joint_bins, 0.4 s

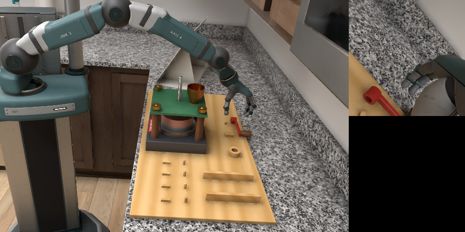R joints -77 56 62 27 -3, 211 724 995, 2 -5 -100, 18 98 -4, 60, tips 15 9 125, 24 84 125, 6 84 125. Torso joints 700. Base. Camera 1142 134 1556, -82 30 -49, 31 95 8

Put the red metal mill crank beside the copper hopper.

128 132 127 125 128 160 128 128 128 128 128 128 128 128 128 128 128 128 128
